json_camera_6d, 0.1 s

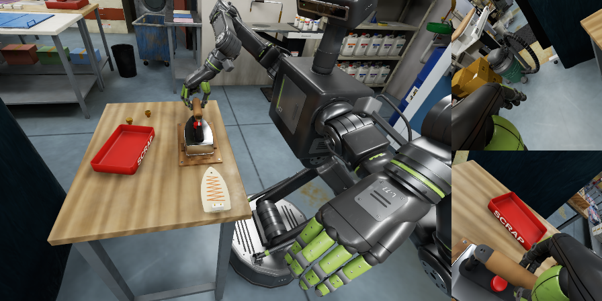R -103 -161 776, -6 75 65, -98 8 -18, 24, tips 15 27 124, 23 66 125, 6 66 125, -10 43 56, -22 42 51. L 144 140 324, -7 76 65, 89 -24 38, 96, tips 15 12 123, 21 -106 124, 4 -106 125, -13 -107 122, -28 -104 102. Base. Camera 1406, 6 -76 -65
{"right": {"position": [-0.103, -0.161, 0.776], "rotation": [0.191, 0.651, -0.735, -0.980, 0.081, -0.183], "gripper": 0.024, "thumb": [0.015, 0.027, 0.124], "index": [0.023, 0.066, 0.125], "middle": [0.006, 0.066, 0.125], "ring": [-0.010, 0.043, 0.056], "little": [-0.022, 0.042, 0.051]}, "left": {"position": [0.144, 0.140, 0.324], "rotation": [-0.448, -0.607, 0.657, 0.891, -0.243, 0.383], "gripper": 0.096, "thumb": [0.015, 0.012, 0.123], "index": [0.021, -0.106, 0.124], "middle": [0.004, -0.106, 0.125], "ring": [-0.013, -0.107, 0.122], "little": [-0.028, -0.104, 0.102]}, "base": [0.000, 0.000, 0.000]}

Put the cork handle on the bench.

{"right": {"position": [-0.106, -0.181, 0.763], "rotation": [0.191, 0.651, -0.735, -0.980, 0.081, -0.183], "gripper": 0.009, "thumb": [0.018, 0.059, 0.111], "index": [0.021, 0.048, 0.120], "middle": [0.005, 0.051, 0.119], "ring": [-0.010, 0.043, 0.056], "little": [-0.022, 0.042, 0.051]}, "left": {"position": [0.144, 0.141, 0.324], "rotation": [-0.448, -0.608, 0.656, 0.891, -0.243, 0.383], "gripper": 0.096, "thumb": [0.015, 0.012, 0.123], "index": [0.021, -0.106, 0.124], "middle": [0.004, -0.106, 0.125], "ring": [-0.013, -0.107, 0.122], "little": [-0.028, -0.104, 0.102]}, "base": [0.000, 0.000, 0.000]}
